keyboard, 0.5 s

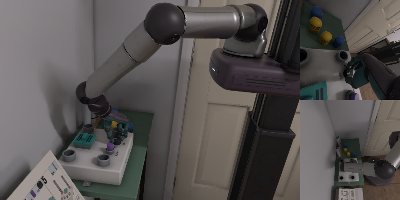R -91 504 818, 8 99 -9, 74 0 67, 22, tips 13 27 124, 25 62 125, 5 65 124, -10 43 56, -22 42 51. Base. Camera 584, 3 38 93, 100 -8 0

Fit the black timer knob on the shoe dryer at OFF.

> a1 r17 x14
